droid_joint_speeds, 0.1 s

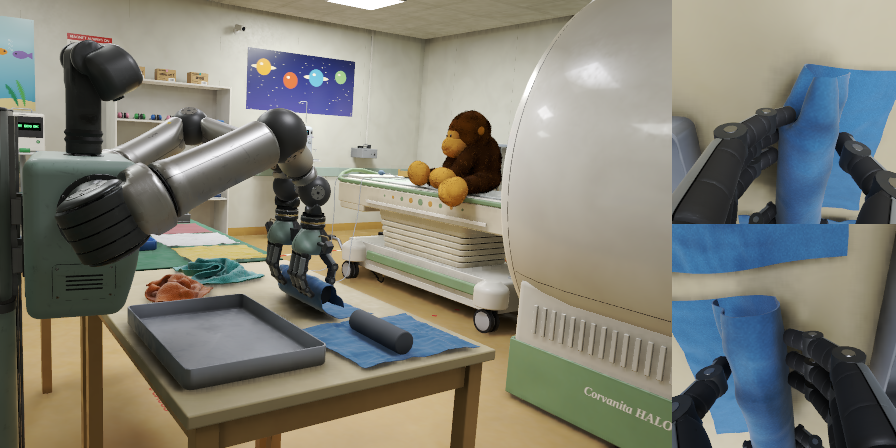R joints 118 -10 -117 69 -69 36 -17, 554 95 871, 0 1 -100, -99 -13 0, 48, tips 0 -57 144, 23 8 148, 0 9 148, -23 9 148. L joints 125 36 -123 103 -73 24 -21, 537 226 871, 0 0 -100, 99 12 0, 49, tips 0 56 144, 23 1 146, 0 -11 148, -23 -11 148. Torso joints 572. Base. Camera 14 -1173 1233, 42 89 -15, 91 -42 5

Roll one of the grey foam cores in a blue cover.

[0.00, -0.03, -0.03, -0.07, -0.02, 0.09, -0.06, 0.73, 0.000, 0.000, 0.000, 0.000, 0.000, 0.000, 0.000, 0.000, 0.000, 0.000, 0.000, 0.000, 0.00, 0.00, 0.00, 0.00, 0.00, 0.00, 0.00, 0.73, 0.000, 0.000, 0.000, 0.000, 0.000, 0.000, 0.000, 0.000, 0.000, 0.000, 0.000, 0.000, 0.000, 0.000, 0.000, 0.00]
